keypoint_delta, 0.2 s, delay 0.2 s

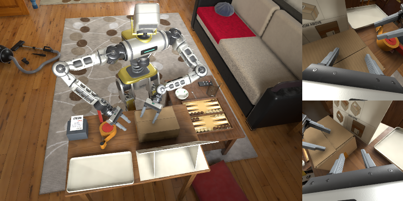R -108 1089 718, 74 61 -29, -36 0 -93, 51. L 23 1095 777, -38 66 -64, -86 0 51, 80. Base. Camera 1215, 3 76 65, 100 -4 0

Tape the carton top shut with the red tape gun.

R470526571492499435443487443 L500507500503503501503503502 B500500500
